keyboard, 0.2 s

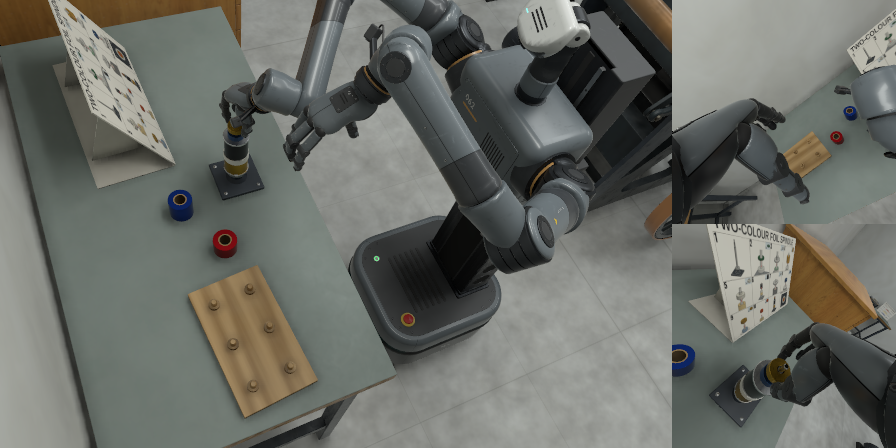R -70 1069 856, 0 100 -2, -60 1 80, 20, tips 16 22 124, 26 73 125, 6 45 63, -14 42 56. L 92 823 640, 0 100 0, 91 0 41, 96, tips 17 13 122, 29 -106 123, 6 -107 125, -18 -107 121. Base. Camera 2058, 12 86 50, 99 -14 0

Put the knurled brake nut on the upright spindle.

R> z3 thumb -1 -1 0 index 0 2 0
